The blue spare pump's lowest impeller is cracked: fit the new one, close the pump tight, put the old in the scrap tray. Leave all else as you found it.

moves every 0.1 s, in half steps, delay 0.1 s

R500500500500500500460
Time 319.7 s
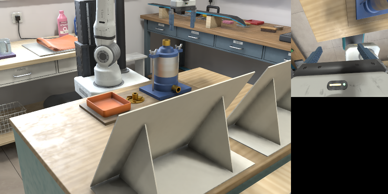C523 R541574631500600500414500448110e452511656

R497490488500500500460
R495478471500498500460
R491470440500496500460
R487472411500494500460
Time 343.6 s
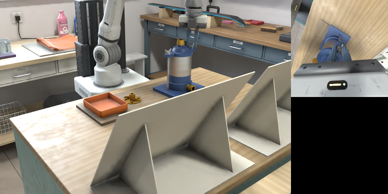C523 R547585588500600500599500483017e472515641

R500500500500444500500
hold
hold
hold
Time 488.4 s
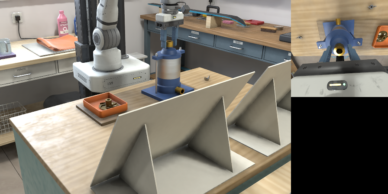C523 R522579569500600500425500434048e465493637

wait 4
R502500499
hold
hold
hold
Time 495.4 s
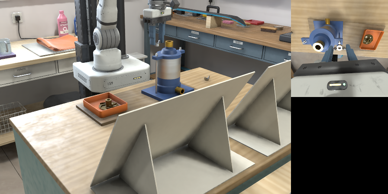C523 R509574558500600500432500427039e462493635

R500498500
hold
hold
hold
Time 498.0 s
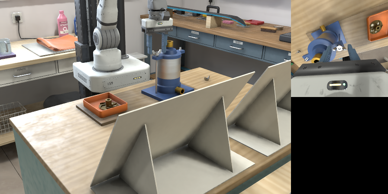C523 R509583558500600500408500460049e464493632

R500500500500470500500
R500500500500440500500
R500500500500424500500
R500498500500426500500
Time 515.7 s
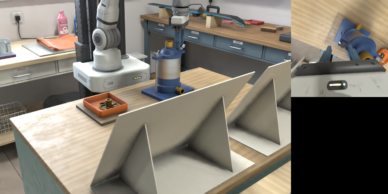C523 R533584585500600500467500406049e467492641

R533500537
R555500514
R563500488
R546502462
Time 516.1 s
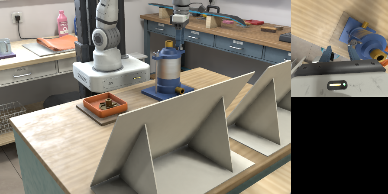C523 R537584592500600500467500406050e467492643

R520502449
R480500454
R454498469
R441500497
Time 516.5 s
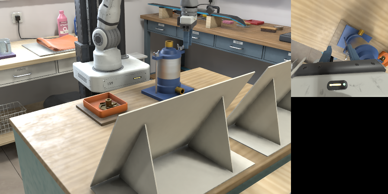C523 R542584584500600500467500406048e473494638

R442500523
R464500546
R494498552
R529500542
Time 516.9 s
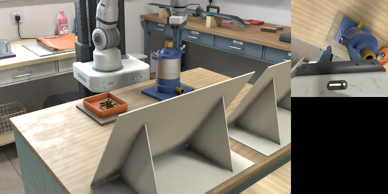C523 R532584587501600500467500406049e465492643

R552500522
R560500491
R553502466
R525502450
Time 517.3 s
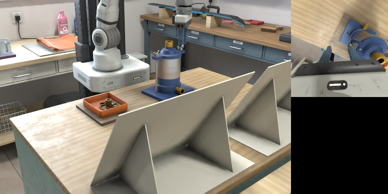C523 R541584591500600500466500406049e471493640

R492502451
R460500466
R442498490
R441498519
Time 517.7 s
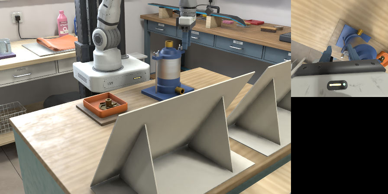C523 R538584583500600500467500406049e470493639

R454498542
R488500550
R521500545
R550502525
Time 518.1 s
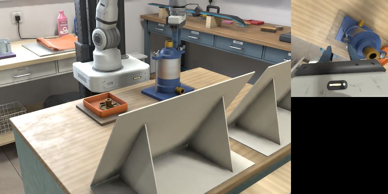C523 R531584589501600500467500406050e465491644

R562500499
R555502472
R535502452
R497502453
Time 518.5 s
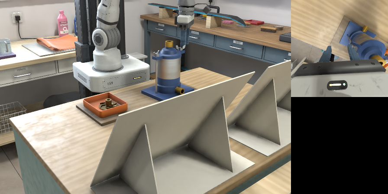C523 R542584590500600500466500406049e471493641

R468498460
R466496465
R476494469
R481496487
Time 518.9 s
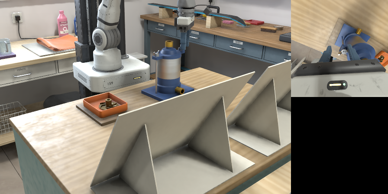C523 R539584582500600500467500406049e472494637

R477498502
R482498509
hold
hold
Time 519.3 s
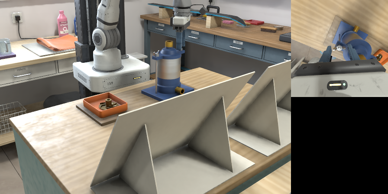C523 R535584581500600500467500406049e469493638

hold
hold
R500500500500500500478
hold
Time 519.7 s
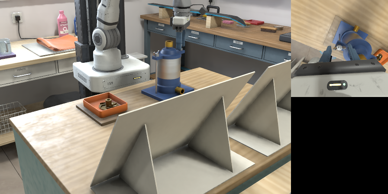C523 R535584581500600500467500406049e470493638

hold
hold
hold
hold
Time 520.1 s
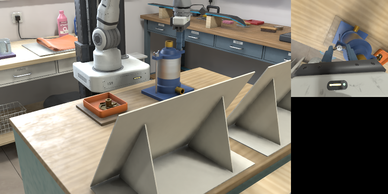C523 R535584581500600500467500406039e470493638

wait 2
R500498500500532500500
R500498500500564500500
R500498500500582500500
R500498500500582500500
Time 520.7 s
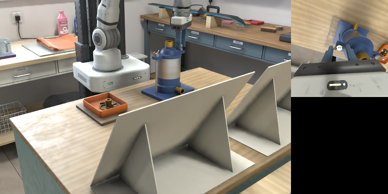C523 R535584581500600500448500415039e470493638

R500498500500584500500
R500498500500578500500
R500498500500552500500
hold
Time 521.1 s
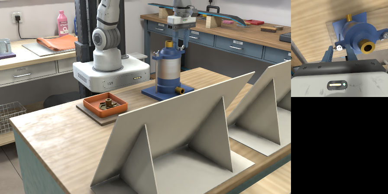C523 R535584581500600500411500455039e469493638

hold
R500498500500502500500
hold
R500498500500502500510
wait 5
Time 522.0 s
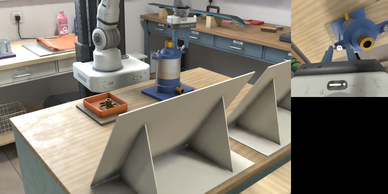C523 R535584580500600500407500464039e470493638

hold
R498500501
hold
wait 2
R500480500
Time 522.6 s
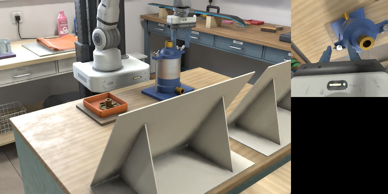C523 R535584581500600500407500464049e469493638

R500460500
R496434497500498500500
R492422493500494500500
R480416481500486500500
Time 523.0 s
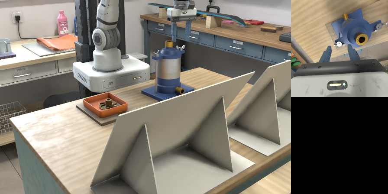C523 R534572580500600500407500463049e467492640

R466420470500478500500
R450440455500466500500
R438466443500458500500
R429498439501452502500
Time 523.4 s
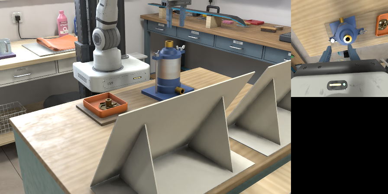C523 R527560573501600500415501447049e464492641

R431520438500452500500
R436544444500456500500
R445558453498464501500
R463558469498474501500
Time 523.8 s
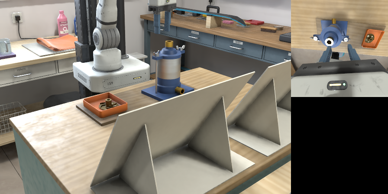C523 R513565561501600501436501423049e462492638

R482546484498486501500
R493528494
R496514497
R499504498500500500500
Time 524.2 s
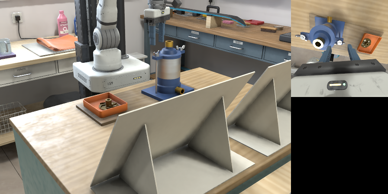C523 R509574558500600500443500418049e462493635

R500502500
hold
hold
hold
R500524500
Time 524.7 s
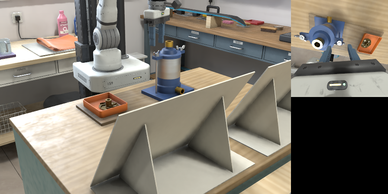C523 R509574558500600500443500418049e462493635

R498546501
R500550500
R500536500
R501520502500498500500
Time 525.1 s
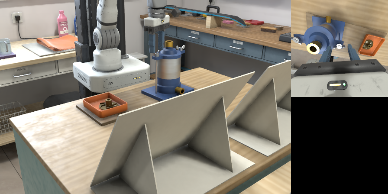C523 R509583558500600500443500418049e463493633

hold
R500500500
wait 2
R500500500500500500478
hold
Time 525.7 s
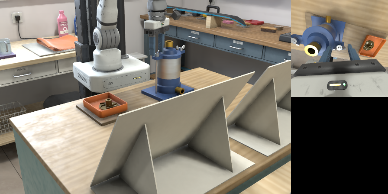C523 R509584558500600500444500417049e464493632

hold
hold
hold
hold
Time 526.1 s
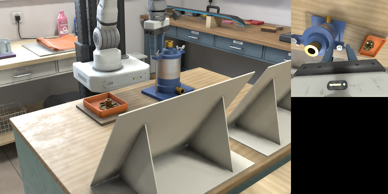C523 R509584558500600500444500417039e464493632

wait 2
R500498500500536500500
R500498500500570500500
R500498500500588500500
R500498500500584500500
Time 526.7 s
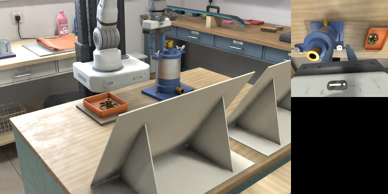C523 R509584558500600500417500444039e464493632

R500498500500556500500
hold
hold
hold
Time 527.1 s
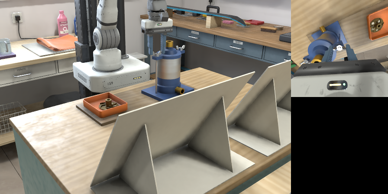C523 R509584558500600500406500465039e464493632

hold
hold
hold
R500496500
hold
hold
R500496500500502500510
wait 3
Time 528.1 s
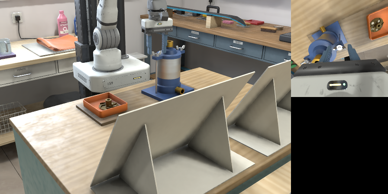C523 R509583558501600500406500465049e464493632

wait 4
R500502500
hold
hold
hold
